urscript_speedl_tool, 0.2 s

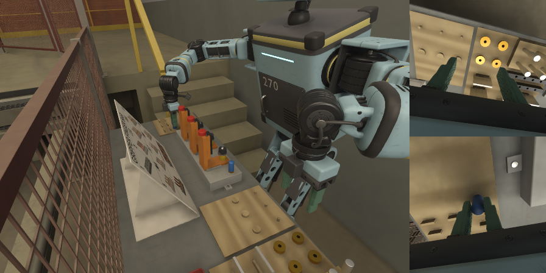R -177 515 985, 1 100 0, 40 -1 -92, 21. L 200 384 358, 1 100 1, 40 0 -92, 70. Base. Camera 546, -2 52 85, 100 4 0

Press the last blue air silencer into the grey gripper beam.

speedl(in_tool([0.000, 0.000, 0.000, 0.00, 0.00, 0.00]), a=5) # right
rq_move(255) # right
speedl(in_tool([0.000, 0.000, 0.000, 0.00, 0.00, 0.00]), a=5) # left
rq_move(93) # left
set_base([0.000, 0.000, 0.00])
